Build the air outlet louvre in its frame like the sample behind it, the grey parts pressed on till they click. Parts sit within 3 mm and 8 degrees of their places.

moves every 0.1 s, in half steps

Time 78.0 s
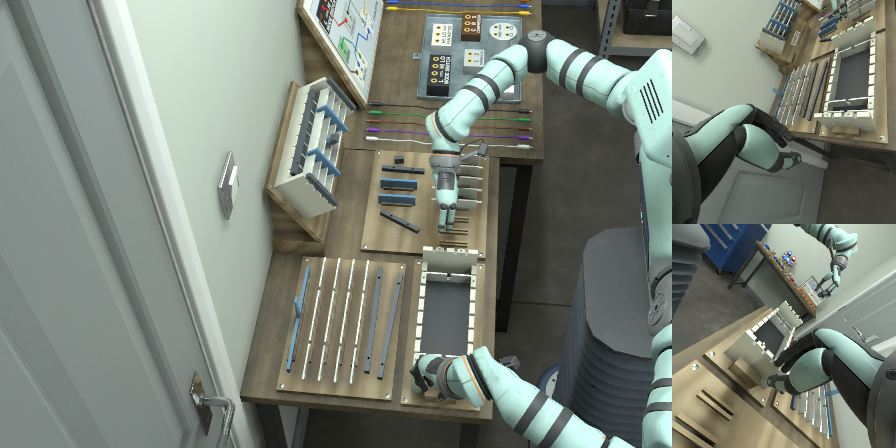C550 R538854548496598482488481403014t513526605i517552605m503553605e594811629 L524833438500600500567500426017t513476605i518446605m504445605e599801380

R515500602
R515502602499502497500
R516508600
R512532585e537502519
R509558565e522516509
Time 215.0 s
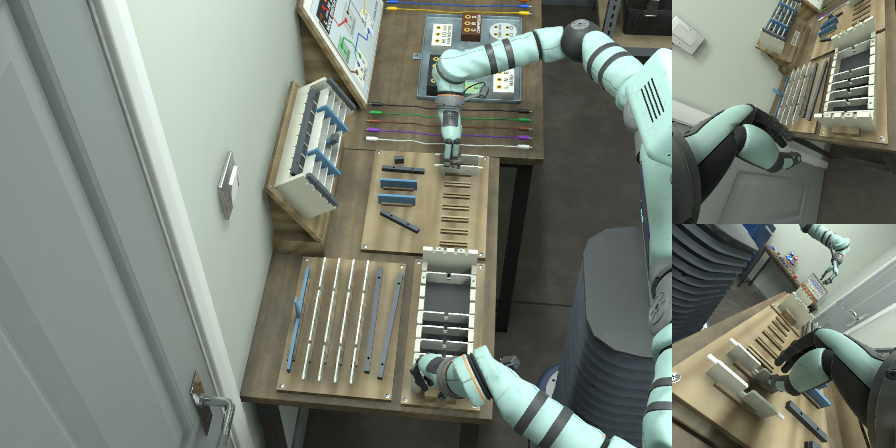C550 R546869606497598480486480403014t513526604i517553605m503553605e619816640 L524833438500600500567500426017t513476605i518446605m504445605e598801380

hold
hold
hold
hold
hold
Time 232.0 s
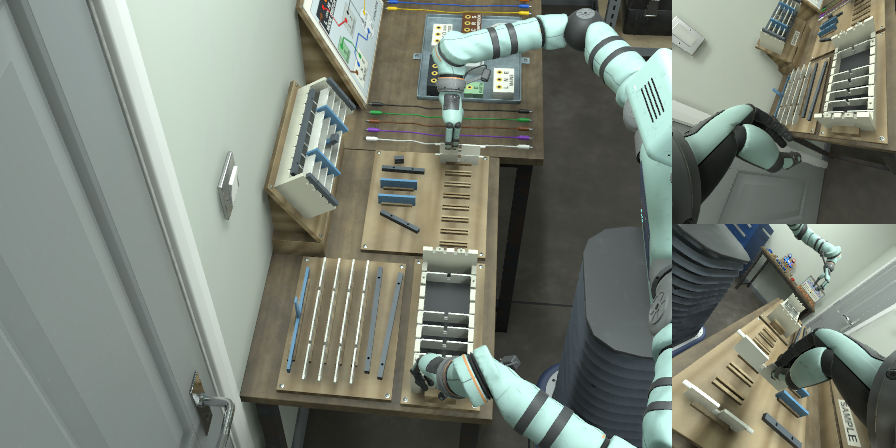C550 R546852602497598481486481403000t513535604i517544605m504544605e620808641 L524833438500600500567500426017t513476605i518446605m504445605e598801380

R491460417
R488484401499500502500e463508488
R487494399499500502500e456510484
R488498397498500504500
R488498397498500504500
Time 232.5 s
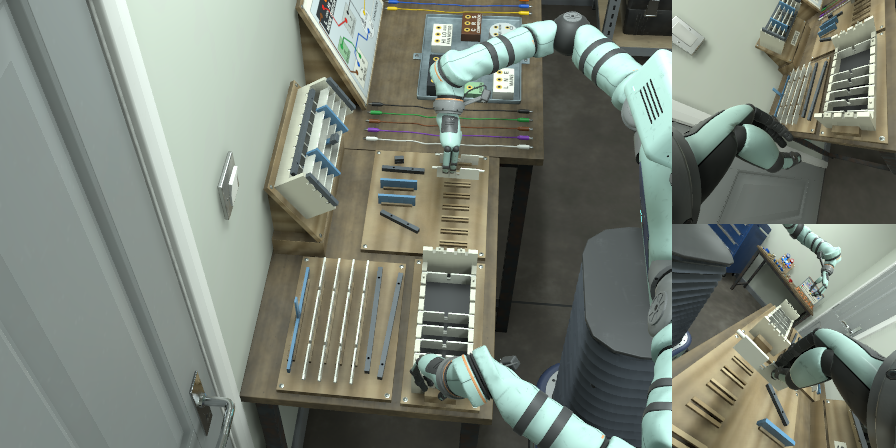C550 R542847576495598481487480403000t513535604i517544605m504544605e611810638 L524833438500600500567500426017t513476605i518446605m504445605e598801380

R489498395
R489498395500500504500
R488500397
R488500397
R488498397498500504500
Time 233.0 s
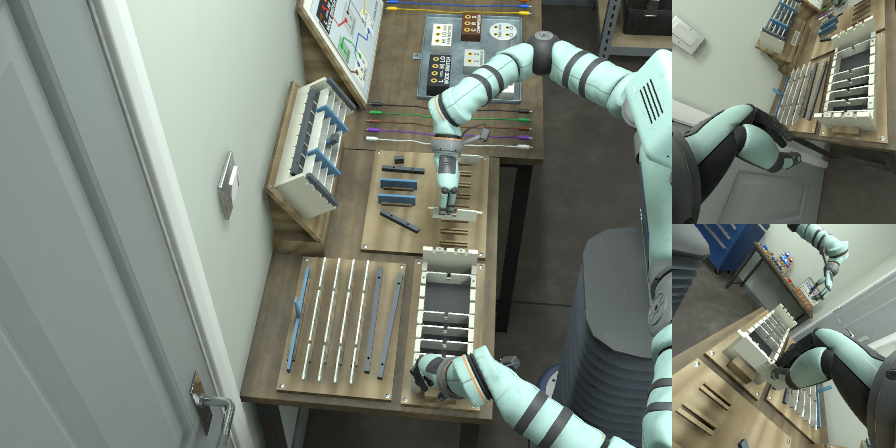C550 R538848548493598481487481403000t513535604i517544605m504544605e595814628 L524833438500600500567500426017t513476605i518446605m504445605e598801380

R487498394500500504500t507537473
R488500397e438502437
R488502397e441502431
R488510401498500504500e449510429
R491538421500500504500
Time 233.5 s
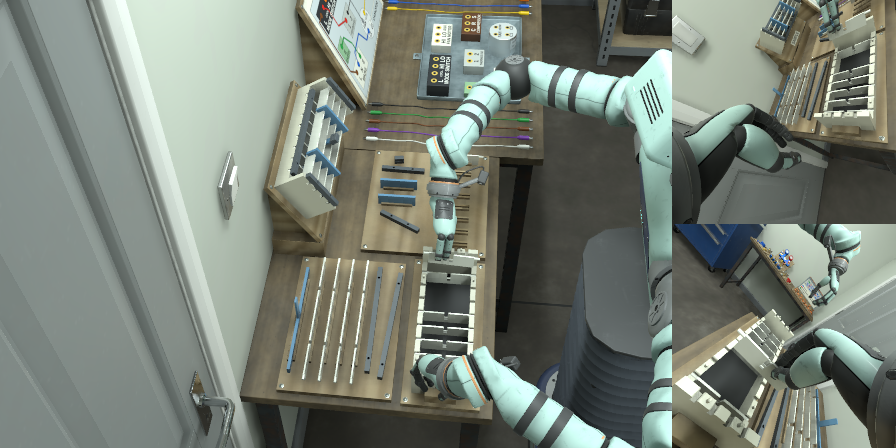C550 R534849519491598481488480403000t514536603i517544605m504544605e578815611 L524833437500600500567500426017t513476605i518446605m504445605e598801380

R495566444
R499568472
R499552493
R502530501
hold
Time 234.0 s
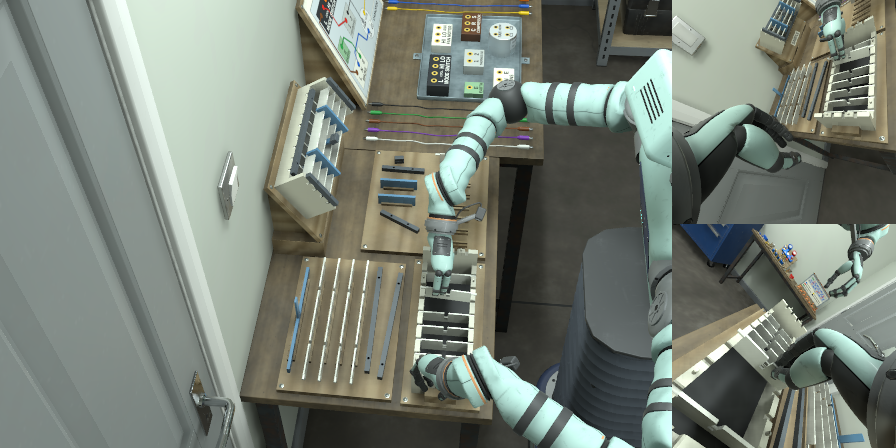C550 R532863511490598482488481403000t514536603i518544605m504544605e576824604 L524833438500600500567500426017t513476605i518446605m504445605e599801380

hold
hold
hold
hold
hold
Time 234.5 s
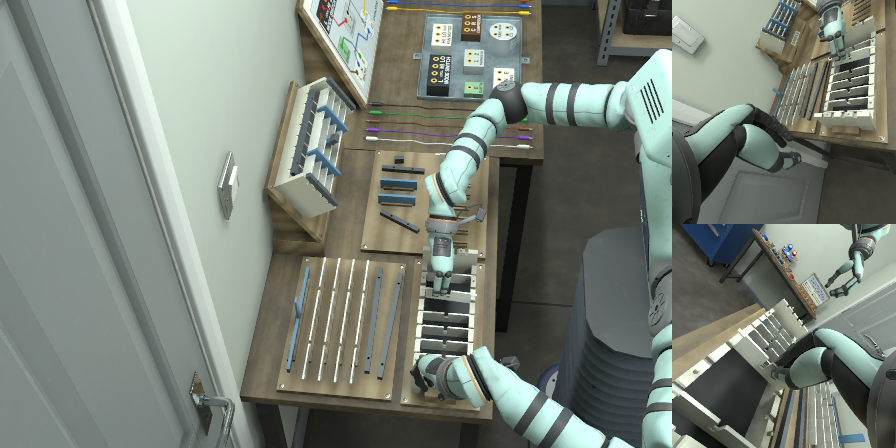C550 R532863511490598482488481403000t514536603i518544605m504544605e576824604 L524833438500600500567500426017t513476605i518446605m504445605e599801380

hold
hold
hold
hold
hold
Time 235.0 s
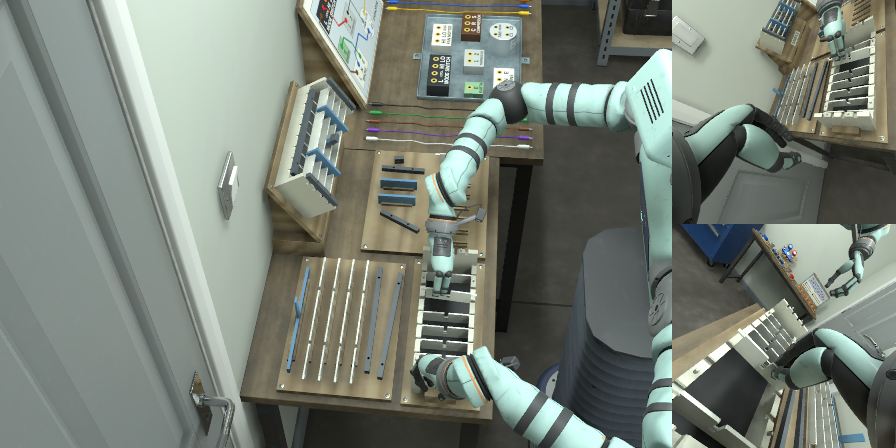C550 R532863511490598482488481403000t514536603i518544605m504544605e576824604 L524833438500600500567500426017t513476605i518446605m504445605e599801380

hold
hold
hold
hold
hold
